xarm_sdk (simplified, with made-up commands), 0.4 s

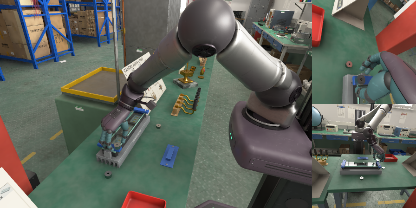R 529 135 916, 0 -1 -100, 49 87 0, 38, tips 15 20 124, 24 73 126, 6 73 125, -10 40 63, -21 39 58. Base. Camera 258 587 1376, 24 -84 -49, -95 -30 4
arm.set_servo_cartesian([529.4, 134.9, 916.4, -179.7, 0.2, 150.6])
arm.set_gripper_position(341)
arm.move_thumb(14.5, 19.9, 124.4)
arm.move_index(24.1, 73.5, 125.8)
arm.move_middle(6.1, 73.3, 125.3)
arm.move_ring(-9.9, 40.1, 62.7)
arm.move_little(-21.2, 38.9, 57.8)
base.move(0.0, 0.0, 0.0)

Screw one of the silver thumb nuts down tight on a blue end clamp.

arm.set_servo_cartesian([528.3, 133.3, 916.8, -179.8, -0.4, 201.8])
arm.move_thumb(14.6, 19.2, 124.6)
arm.move_index(24.1, 73.5, 125.7)
arm.move_middle(6.1, 73.5, 125.3)
arm.move_ring(-9.9, 40.1, 66.0)
arm.move_little(-20.9, 38.9, 59.5)
